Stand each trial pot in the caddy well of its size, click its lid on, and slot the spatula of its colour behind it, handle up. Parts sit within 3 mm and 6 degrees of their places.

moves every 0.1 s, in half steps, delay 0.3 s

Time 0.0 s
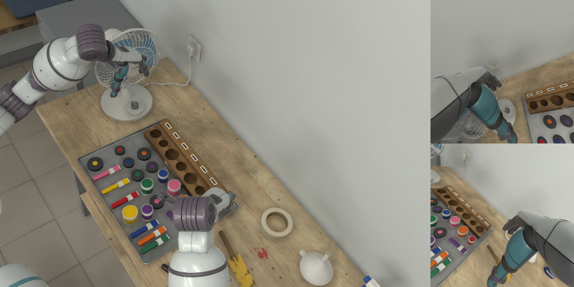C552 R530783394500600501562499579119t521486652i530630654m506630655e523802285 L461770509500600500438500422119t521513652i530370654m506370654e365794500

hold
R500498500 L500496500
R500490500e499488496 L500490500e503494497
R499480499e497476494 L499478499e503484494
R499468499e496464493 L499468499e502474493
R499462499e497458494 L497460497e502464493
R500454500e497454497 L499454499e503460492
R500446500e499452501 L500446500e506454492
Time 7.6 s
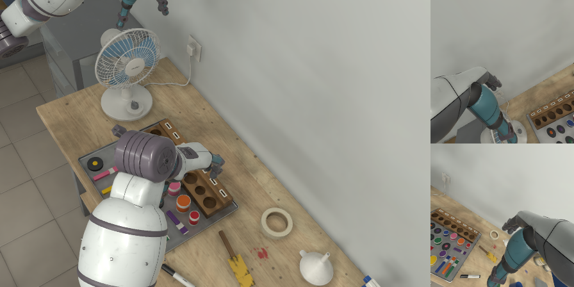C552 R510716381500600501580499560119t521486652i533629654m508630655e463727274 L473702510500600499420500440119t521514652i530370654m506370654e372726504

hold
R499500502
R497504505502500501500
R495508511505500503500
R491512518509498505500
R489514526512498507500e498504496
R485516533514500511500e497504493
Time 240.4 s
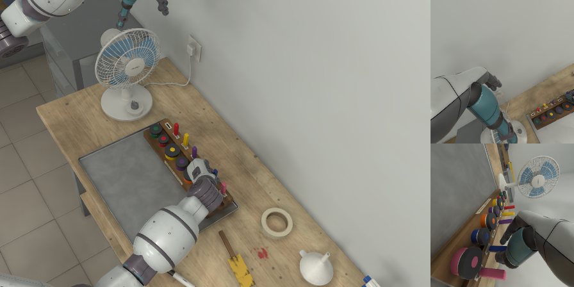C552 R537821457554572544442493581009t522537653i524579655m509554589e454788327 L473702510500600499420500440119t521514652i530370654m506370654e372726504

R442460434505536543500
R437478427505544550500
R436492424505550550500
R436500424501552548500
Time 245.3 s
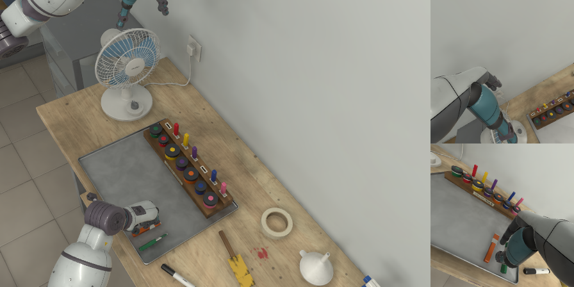C552 R481829407502600502583497556009t522537654i523579655m509554593e420812289 L473702510500600499420500440119t521514652i530370654m506370654e372726504

R487458502500504500500
R485450502505526496500
R483466501508550491500
R481484500513564487500
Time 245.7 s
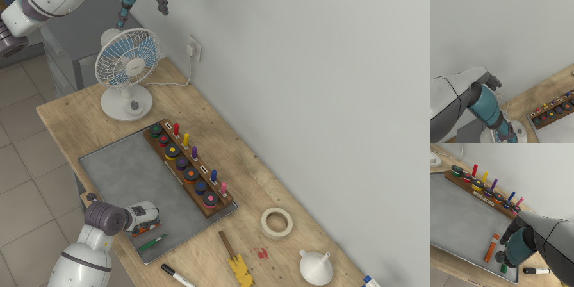C552 R481828407502600502583498556009t522537654i523579655m509554593e420812289 L473702510500600499420500440119t521514652i530370654m506370654e372726504

R483498501517570484500
R487512502519570484500e431552559
R490520501522570483500e428548557
R494524499527568483500e422546555
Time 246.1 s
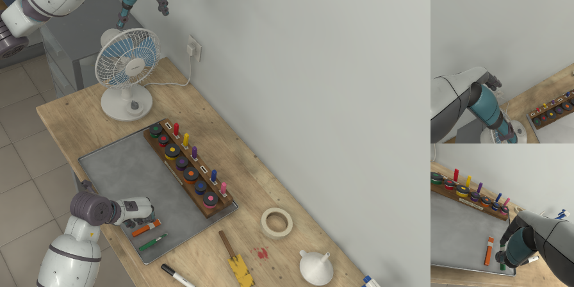C552 R478820407508599507595491530009t521537654i523579655m509554593e416817296 L473702510500600499420500440119t521514652i530370654m506370654e372726504

R492524498531566484500e415544556
R492526498534564483500e412540552
R494524499539562482500e411532551
R494526499544558482500e408528547
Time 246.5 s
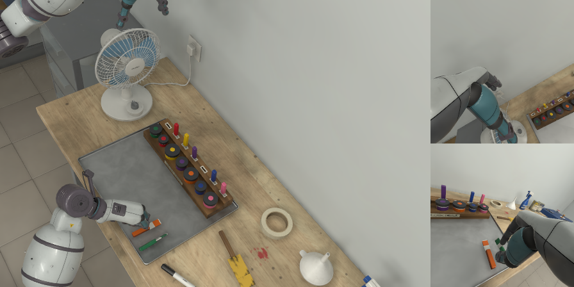C552 R477823407523596516596480481009t521537654i523579655m509554593e401828307 L473702510500600500420500440119t521514652i530370654m506370654e372726504

R492526498545556483500e432518531
R492526498549552485500e455512517
R497524498548546487500e471506506
R497528498536532491500e483504497
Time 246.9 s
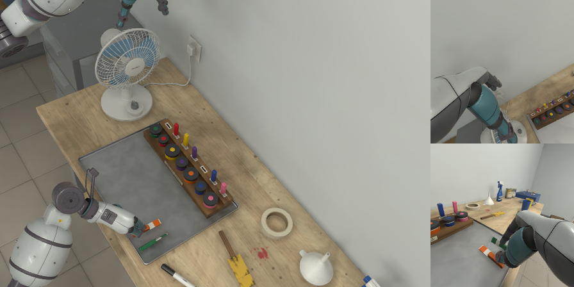C552 R476827407542587527576483438009t521537654i523579655m509554593e383834317 L473702510500600500420500440119t521514652i530370654m506370654e371726504

R498528499522518495500e494500491
R498522499509508496500e498500492
R500512500e498500496
hold
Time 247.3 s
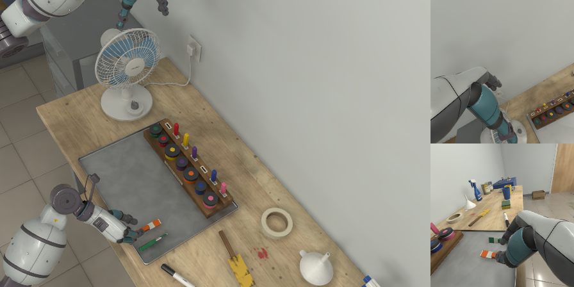C552 R476831407559572536552500415009t521537654i523579655m509554593e376836319 L473702510500600499420500440119t521514652i530370654m506370654e372726504

hold
hold
R500520500
R501536503e494500491
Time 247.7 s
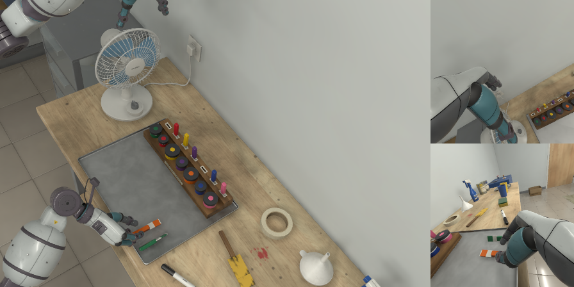C552 R476834407561570537549503413009t521537654i523579655m509554593e376836317 L473702510500600500420500440119t521514652i530370654m506370654e372726504

R501540503e502498485
R502526501e513496482
R501516498e513496487
Re504498493
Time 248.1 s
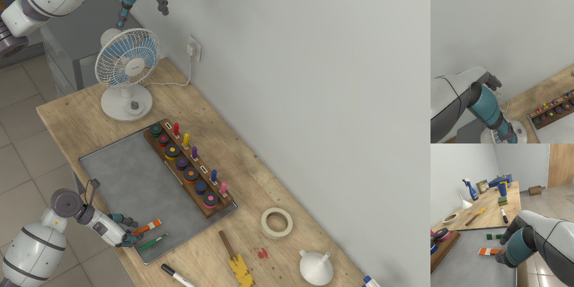C552 R476838407561570537549503413009t521537654i523579655m509554593e375836317 L473702510500600499420500440119t521514652i530370654m506370654e372726504

hold
hold
Rt498505500i500496500
Rt498506500i500494500
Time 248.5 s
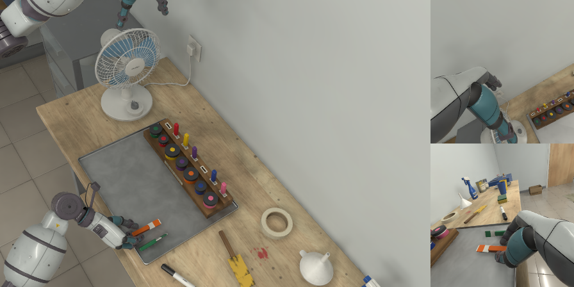C552 R476841407562569537550503413009t523536654i524578655m509554593e377835314 L473702510500600500420500440119t521514652i530370654m506370654e371726504

Rt498507500
Rt498509499i501492499
Rt498509499i501491499
Rt498510498i501491499
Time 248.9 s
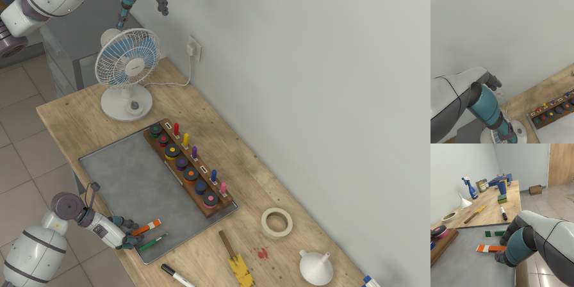C552 R476841407562569538550503413008t523537654i524577656m509554593e377835314 L473702510500600499420500440119t521514652i530370654m506370654e371726504

Rt498507498i501495499
Rt498510497i501492497m500500497
R502496501t498511496m500499496
R502478501500500500500t498513496i501490497
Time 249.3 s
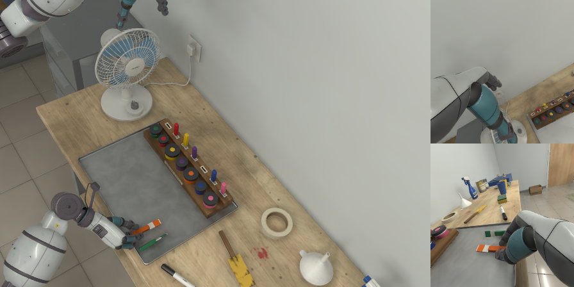C552 R476841407562569538550503413003t524540655i524573656m509554593e377835314 L473702510500600499420500440119t521514652i530370654m506370654e371726504

R503458502492494502500m500500496e525498506
R505442503476484504500t501509498i502491498m500500496e551490501
R507434504463470508500t501508499i501492498m500500496e577482493
R511432509453460511500t502507499m500500497e593474489
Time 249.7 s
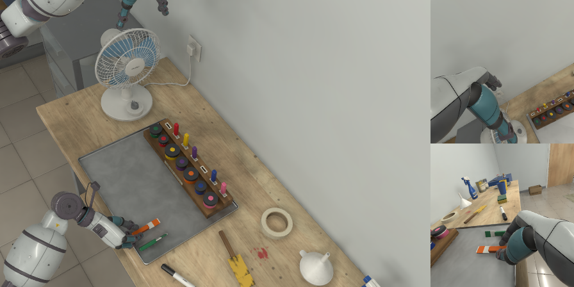C552 R476840407561570537549503413001t522542654i524573656m509554590e377835315 L473702510500600499420500440119t521514652i530370654m506370654e371726504

R515434514448452515500t502508498m500501498e604466491
R519434519450446517500t502509498e609460494
R525436525454442519500t502510497i502491497m500501499e610454497
R528444531458440519500i502490497m500500498e608450500
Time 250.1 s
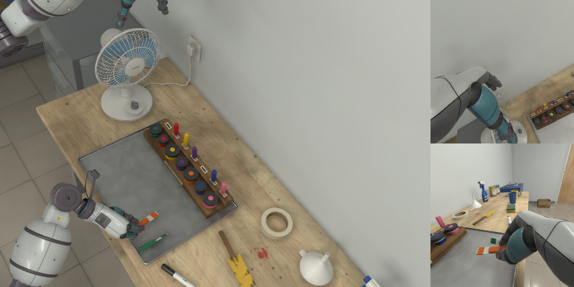C552 R477829408554578532561490422001t521542654i524573656m509554585e390832314 L473702510500600500420500440119t521514652i530370654m506370654e372726504

R536446541462438517500t502511497i502489497m500500497e605444505
R540452546466436517500m500500497e597440505
R545462549471432517500m500501497
R548470552476430516500
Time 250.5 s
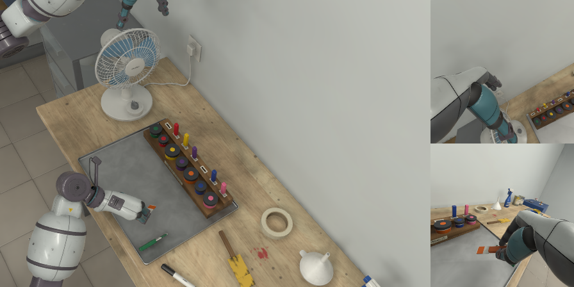C552 R480817412534592519587477456002t522542654i524573656m509555584e412824313 L473702510500600499420500440119t521514652i530370654m506370654e372726504

R550478556483428513500
R551484559488426509500
R553488558492426505500
R552492560497426501500
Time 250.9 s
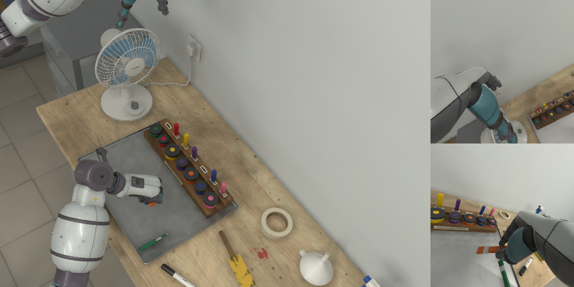C552 R488808422516598507598483510002t522542654i524573656m509556580e431812315 L473702510500600500420500440119t521514652i530370654m506370654e371726504

R551494559502426497500
R549494558505426489500
R548494555508428484500
R547494554508428479500
